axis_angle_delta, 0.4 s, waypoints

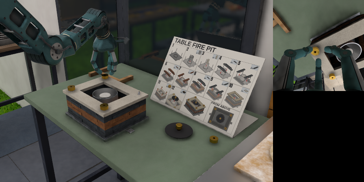R 625 -15 157, 0 -1 -100, -98 -19 0, 40, tips 0 -28 152, 25 14 152, -24 14 153. Base. Camera -330 -630 603, 81 40 -44, 44 -90 -2

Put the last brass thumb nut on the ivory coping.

position: -0.9 -3.4 0.8; rotation: 0.02 0.10 0.99 3.4; gripper: 4.7; thumb: 0.0 -0.4 0.0; index: 0.2 0.1 0.0; middle: -0.4 0.2 0.0
base: 0.0 0.0 0.0
